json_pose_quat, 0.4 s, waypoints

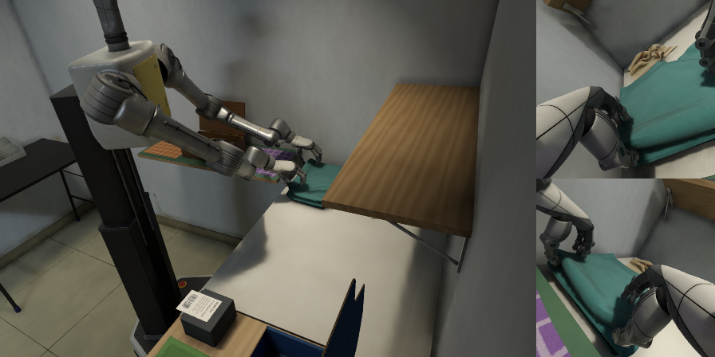R 556 238 73, 26 16 -95, 97 -5 25, 52, tips 13 17 134, 24 85 135, 7 85 135, -12 85 131. L 643 403 73, 24 1 -97, -94 27 -22, 52, tips 13 -17 134, 24 -85 135, 6 -85 136, -11 -86 131. Base. Camera 547 -1093 904, -7 85 -52, 100 2 -10
{"right": {"position": [0.556, 0.238, 0.073], "rotation": [0.032, 0.710, 0.687, 0.152], "gripper": 0.052, "thumb": [0.013, 0.017, 0.134], "index": [0.024, 0.085, 0.135], "middle": [0.007, 0.085, 0.135], "ring": [-0.012, 0.085, 0.131]}, "left": {"position": [0.643, 0.403, 0.073], "rotation": [0.099, -0.600, 0.791, -0.066], "gripper": 0.052, "thumb": [0.013, -0.017, 0.134], "index": [0.024, -0.085, 0.135], "middle": [0.006, -0.085, 0.136], "ring": [-0.011, -0.086, 0.131]}, "base": [0.000, 0.000, 0.000]}

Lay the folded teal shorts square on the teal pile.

{"right": {"position": [0.523, 0.212, 0.145], "gripper": 0.053, "thumb": [0.013, 0.016, 0.134]}, "left": {"position": [0.622, 0.405, 0.144], "thumb": [0.013, -0.018, 0.134], "middle": [0.006, -0.084, 0.135], "ring": [-0.011, -0.085, 0.131]}}
